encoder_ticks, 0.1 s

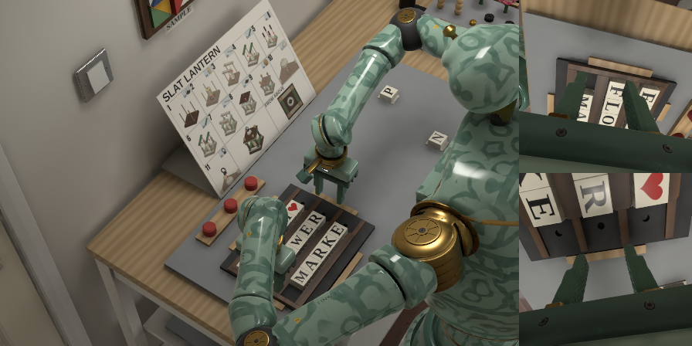R joints 93 12 -106 101 107 -89 24, 401 1 73, 0 1 -100, 100 6 0, 44. L joints 80 70 -84 130 110 -103 1, 368 290 122, 0 -1 -100, 100 -1 0, 44. Torso joints 317. Base. Camera -166 949 1457, 41 -50 -76, -81 -58 -5
3102,2182,847,3201,3271,1039,2324,44,2957,2844,1093,3524,3304,879,2064,44,317,0,0,2048

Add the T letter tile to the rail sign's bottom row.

3100,2246,858,3174,3277,1030,2213,44,2957,2843,1093,3523,3304,879,2064,44,317,0,0,2048
